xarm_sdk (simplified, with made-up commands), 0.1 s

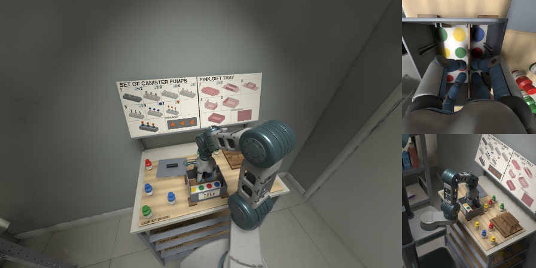R 457 23 75, 1 0 -100, 72 -69 0, 24, tips 0 -21 157, 21 0 157, 0 21 157, -21 0 157. Base. Camera 25 144 705, 78 -18 -60, -22 -97 0
arm.set_servo_cartesian([457.3, 23.3, 75.1, 179.9, -0.5, 46.1])
arm.set_gripper_position(125)
arm.move_thumb(0.0, -21.3, 156.8)
arm.move_index(21.2, 0.0, 157.2)
arm.move_middle(0.0, 21.3, 156.9)
arm.move_ring(-21.3, 0.0, 156.8)
base.move(0.0, 0.0, 0.0)

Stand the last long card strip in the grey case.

arm.set_servo_cartesian([457.4, 23.3, 93.1, 179.9, -0.5, 46.1])
arm.set_gripper_position(123)
arm.move_thumb(0.0, -20.6, 157.7)
arm.move_index(21.3, 0.0, 158.1)
arm.move_middle(0.0, 21.5, 157.8)
arm.move_ring(-21.5, 0.0, 157.7)
